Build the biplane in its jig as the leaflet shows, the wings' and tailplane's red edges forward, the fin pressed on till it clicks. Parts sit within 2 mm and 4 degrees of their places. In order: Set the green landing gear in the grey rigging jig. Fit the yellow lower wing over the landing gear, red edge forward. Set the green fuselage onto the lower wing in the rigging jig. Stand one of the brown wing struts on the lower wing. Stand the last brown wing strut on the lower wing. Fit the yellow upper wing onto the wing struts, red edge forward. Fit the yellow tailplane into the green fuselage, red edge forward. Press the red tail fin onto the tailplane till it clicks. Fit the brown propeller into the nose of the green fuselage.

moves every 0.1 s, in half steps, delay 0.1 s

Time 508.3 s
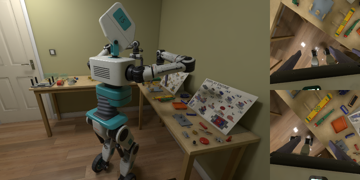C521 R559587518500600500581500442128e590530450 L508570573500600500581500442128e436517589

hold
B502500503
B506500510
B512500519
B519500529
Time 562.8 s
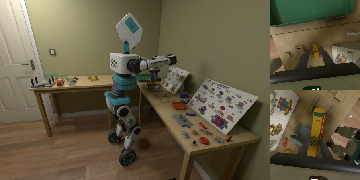C521 R560607604500600500413500451043e585533533 L573626673500600501597500523050e499547679

R470504557500546500500
R478512541501534502500
R488520524503520500500
R497522510502508499500
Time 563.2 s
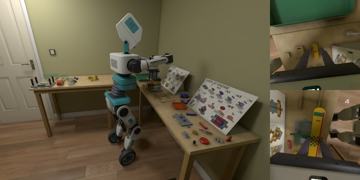C521 R555609613500600500403500476043e582534543 L573627673500600500597500523050e499547679

R498516501
hold
hold
hold
hold
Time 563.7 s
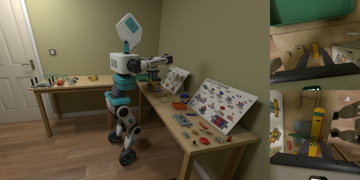C521 R555611613500600500403500477043e582535544 L573626673500600500597500523050e499547679

R500500500
R500502500
R500506500
R498508501
R498508501
R500506500
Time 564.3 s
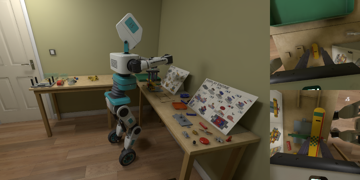C521 R555613614500600500403500476043e582536544 L573626673500600500597500523050e499547679

R500504500
R499504498
hold
R500502500
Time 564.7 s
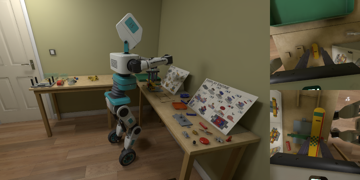C521 R555614613500600500403500476043e582536544 L573626673500600500597500523050e499547679

hold
hold
R500502500500500500521
hold
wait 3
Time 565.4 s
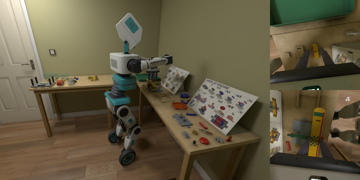C521 R555614614500600500403500477055e582536544 L573626673500600500597500523050e499548679

hold
R500498500
R500488500
R500476497
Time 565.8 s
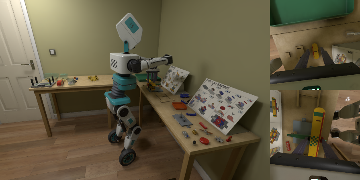C521 R555613614500600500403500477064e582536544 L573627673500600500597500523050e499547679

R502466483497496502500
R508462464494490505500
R513468435490482507500
R516478408486476511500
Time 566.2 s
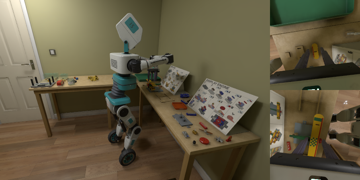C521 R556606605497600496405496469064e583533537 L573626673500600500597500523050e499547679

R519480393483472510500
R522480386480470510500e510488430
R522478383477470510500e507490432
R522478383476470508500e505498436
